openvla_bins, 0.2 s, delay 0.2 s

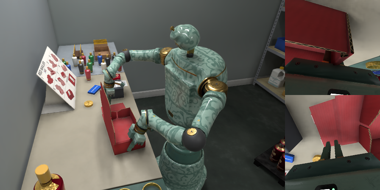R -224 46 1382, -10 85 52, 36 52 -78, 14. L -72 282 1108, -46 82 35, 33 53 -78, 10. Base. Camera 875, 1 -83 -56

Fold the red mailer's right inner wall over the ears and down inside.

118 136 150 131 131 123 31 128 128 128 128 128 128 1 128 128 128
